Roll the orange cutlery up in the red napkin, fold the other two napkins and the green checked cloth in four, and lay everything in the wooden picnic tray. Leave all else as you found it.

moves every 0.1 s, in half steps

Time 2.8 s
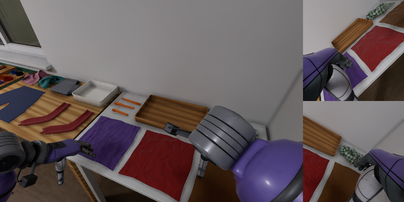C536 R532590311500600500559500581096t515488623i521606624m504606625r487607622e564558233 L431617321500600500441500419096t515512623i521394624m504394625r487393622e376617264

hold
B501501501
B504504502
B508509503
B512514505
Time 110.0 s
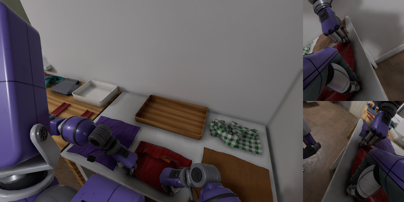C536 R508664321498600501413498550000t515536624i517547624m506545563r490544555e540616238 L467663340502600499405502530000t515461625i518448626m507455563r490457556e374620373

hold
hold
R500500500 L500502500
R503498501 L501500502
R503494503501498502500 L499496503499500498500
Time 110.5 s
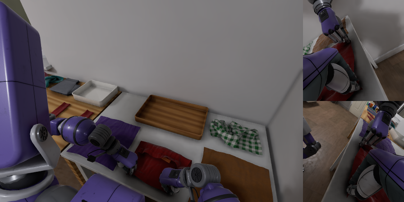C536 R508663321498600501413498549000t515536624i517547624m506545563r490544555e540616239 L468663340502600499405502530000t515461625i518448626m507455563r490457556e374620373

R504488505 L500490504498502496500
R504484505502498504500 L500484506498504496500
R507482506504498505500 L501482508498504496500
R510480509 L501480513498502494500
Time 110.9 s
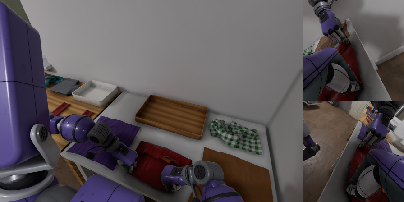C536 R509660322495600503412495548000t515536624i517547624m506545563r490544555e540616239 L468660342504600498406505532000t515461625i518448626m507455563r490457556e372618374

R511480511502498506500 L502478514500502494500
R512480514502498506500 L503478518498504494500
R514480518502498506500 L507480521498504494500
R515480520502498506500 L507480523498504494500
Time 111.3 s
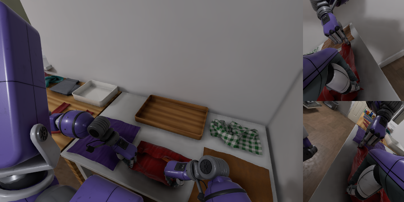C536 R512656325492600504412491547000t515536624i517547624m506545563r490544555e541617242 L469656345509600496407509534000t515460625i518448626m507455563r490457556e371616374

R516478524503498507500 L508478525497504493500
R516480524503498507500 L508480525497504493500
R516480524502498506500 L506480526498502494500
R516482524502498506500 L507482527498502494500
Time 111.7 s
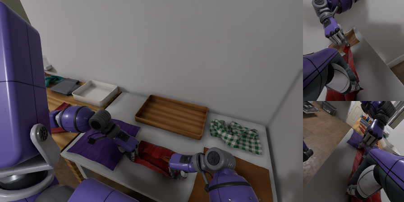C536 R515651330487599506412485545000t515536624i517547624m506545563r490544555e541619247 L471651351513599494408515537000t515460625i518448626m507455563r490457556e370614375

R517484525502498506500 L510484528496504495500
R517486530500498506500 L511486530494504496500
R519490529498496505500 L509492531494504496500
R519492531498496505500 L510494535494502496500
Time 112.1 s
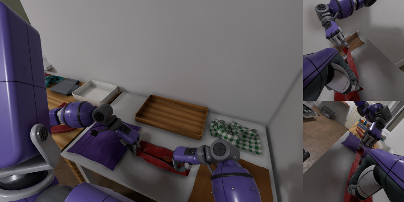C536 R519648336482598506412481543000t514536624i517547624m506545563r490544555e541622255 L473648357517598490410519539000t515460625i518448626m507455563r490457556e371613375

R518494532497496508500 L512494534495502498500
R519496529496498506500 L511494532493504499500
R519494529498498505500 L511494532493504499500
R515496524498498505500 L509496527495502498500e512496504
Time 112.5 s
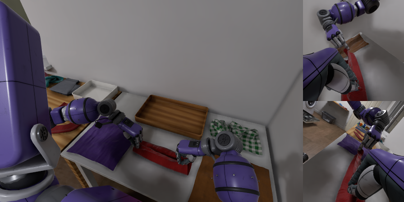C536 R522647342477597504412477541000t513537623i517546624m506545563r490544555e541623265 L475647364518597484411523540000t515460625i518448626m507455563r490457556e374614376

R512498519497498503500 L507496523497502499500
R510498513498498501500 L505498517497502499500
R506498508 L502500510
R503498503500500500500
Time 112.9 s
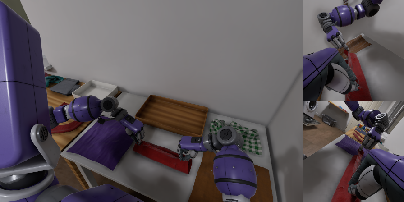C536 R524646346475597502412476540000t513538623i517547624m506545563r490544555e540623270 L477646367519597482412525540000t515460625i518448626m507455563r490457556e376613376

hold
hold
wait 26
R503502501 L499502503
R503502503 L500502506
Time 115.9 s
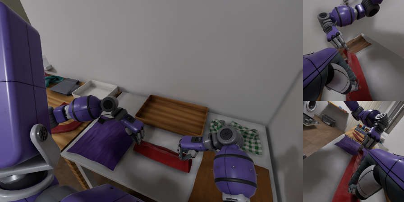C536 R524646346475597502412476541000t513538623i517547624m506545563r490544555e540623271 L477646368519597482412525540000t515460625i518448626m507455563r490457556e376613376

R506502508500502500500 L502504510498500501500
R507504512503504501500 L505506513
R510506518503504501500 L507508517498498501500
R510508520502504499500 L507508523497498499500
